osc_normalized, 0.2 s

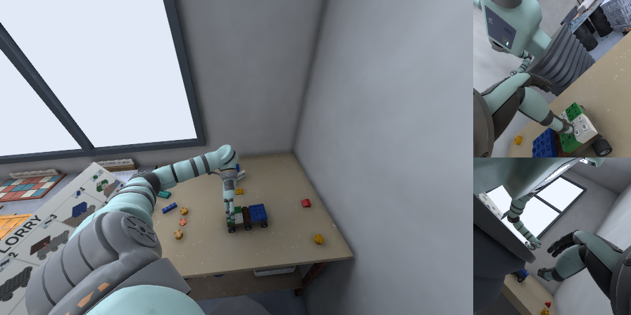R 198 -102 156, 29 82 -50, 17 47 87, 35, tips 13 16 104, 18 63 106, 4 64 105. L 324 310 107, -19 -20 -96, 65 71 -27, 81, tips 13 7 104, 20 -88 105, 5 -86 105. Base. Head 40 35. Camera 103 57 623, 58 53 -63, 64 -77 -5

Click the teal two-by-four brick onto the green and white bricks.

[0.000, 0.000, 0.000, 0.000, 0.000, 0.000, 0.13, 0.000, 0.000, 0.000, 0.000, 0.000, 0.000, 0.000, 0.000, 0.000, 0.000, 0.000, 0.000, 0.000, 0.000, 0.000, -0.99, 0.000, -0.012, 0.005, 0.000, 0.008, 0.003, 0.000, 0.016, 0.001, 0.000, 0.000, 0.000, 0.000, 0.000]
